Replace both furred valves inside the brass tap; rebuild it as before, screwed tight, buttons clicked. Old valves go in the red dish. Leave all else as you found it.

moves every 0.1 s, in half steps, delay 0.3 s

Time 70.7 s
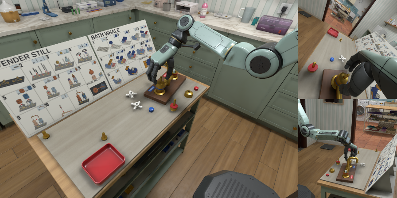C540 R516611420500600500412500453054t519519649i531592650m508593650r487549580e594558373

Rt500504500i500494500m500496500
Rt500504500i500494500m500496500
Rt500499500i499499500m500496500
Rt500499500m500496500
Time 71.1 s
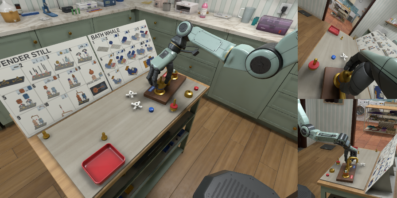C540 R516616420500600500412500453043t520524649i531585650m508587649r487549580e595558372

Rt500502500i499497499m500501500
Rt501508499i500493499m500498499r500500499
Rt501514497i500491498m500495498r500500496
Rt501514497i499491498m500494498
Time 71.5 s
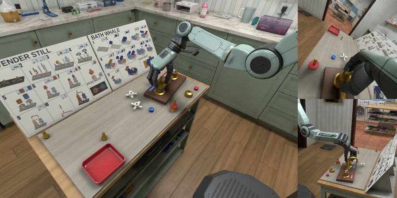C540 R515616420500600500412500453041t519524649i531583650m508583650r487549580e595558372

Rt501510498i499493498m500496499r500500496
Rr500500497
R500498500r500500497
R500484500r500501497
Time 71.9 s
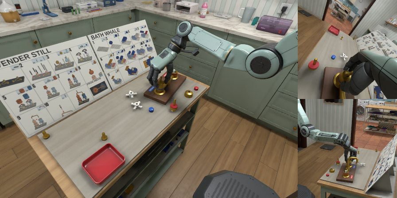C540 R515616420500600500412500453037t519526648i531582650m509583649r487549576e595558372

R500464500
R500442500r500501497
R499428498
R500432492t502512498i498492498m499495498r500501497
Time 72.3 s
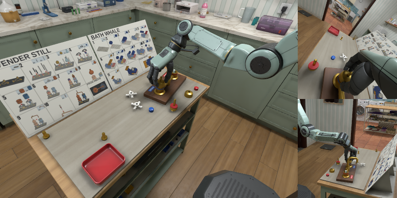C540 R515614420500600500412500453038t519526648i531582650m509583649r487549572e595558372

R499450482t502514497i498491498
R496476457t502515497m500494498r500501498
R495498431
R495520408i499490498
